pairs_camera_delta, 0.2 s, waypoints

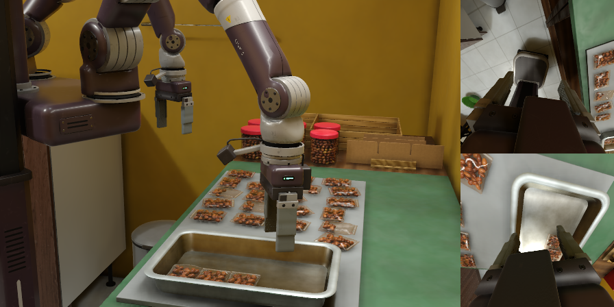R 79 131 943, -2 97 23, 15 23 -96, 78. L -150 -73 1539, -1 97 26, 70 19 -68, 94. Base. Camera 1248, 1 -97 -26

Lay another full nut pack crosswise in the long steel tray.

R: position x=+48 y=-8 z=+43 rotation rx=+2.6 ry=-16.9 rz=-4.7 | L: position x=+0 y=+0 z=+0 rotation rx=-0.1 ry=+0.0 rz=-0.1 | base forward=+0 left=+0 turn_left=+0.0
